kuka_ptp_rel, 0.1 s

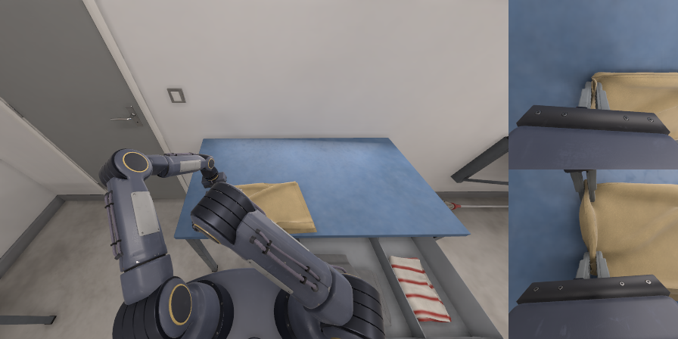R joints -65 78 -17 89 -54 30 97, 433 158 215, 54 -10 -84, 10 -98 17, 10. L joints 16 61 20 78 -38 48 26, 561 173 212, 0 -18 -98, 9 -98 18, 7. Torso joints 592. Base. Camera 50 1 960, 66 -1 -75, -1 -100 0

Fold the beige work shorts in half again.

R: PTP_REL {A1 0.03, A2 0.00, A3 0.01, A4 -0.03, A5 0.08, A6 0.03, A7 0.09}
R: GRIP(5.7)
L: GRIP(4.3)
